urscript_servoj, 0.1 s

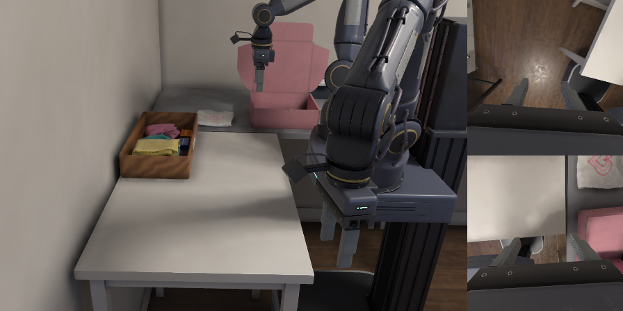R joints 24 -3 16 120 -22 61 3, 320 -300 981, 0 0 -100, -1 -100 0, 91. L joints 16 9 -46 97 -3 59 -49, 256 558 958, 0 0 -100, 16 -99 0, 59. Torso joints 481. Base. Camera 440 1113 1371, -3 -91 -42, -100 2 3
servoj([0.4133, -0.0541, 0.2711, 2.0972, -0.3816, 1.0709, 0.0501]) # right
rq_move(45) # right
servoj([0.2714, 0.1650, -0.7984, 1.6860, -0.0571, 1.0368, -0.8588]) # left
rq_move(117) # left
set_torso([0.481])
set_base([0.000, 0.000, 0.0000])

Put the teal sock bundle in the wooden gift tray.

halt
